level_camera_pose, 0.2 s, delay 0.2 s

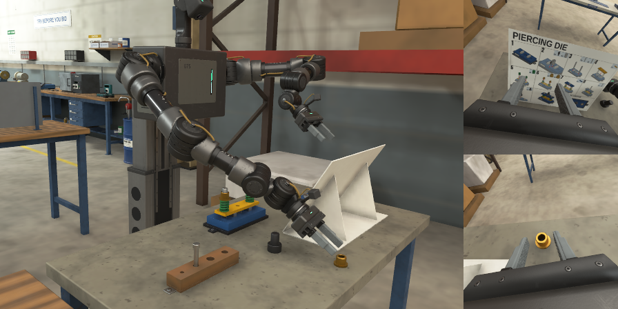R 298 457 1009, 71 57 -42, -51 0 -86, 50. L 359 227 1454, 61 57 -55, -67 0 -74, 60. Camera 506, 1 21 98, 100 -4 0
R575614502571557458449500414050 L590557614561557445433500426060

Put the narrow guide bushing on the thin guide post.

R577619501571557457449500414050
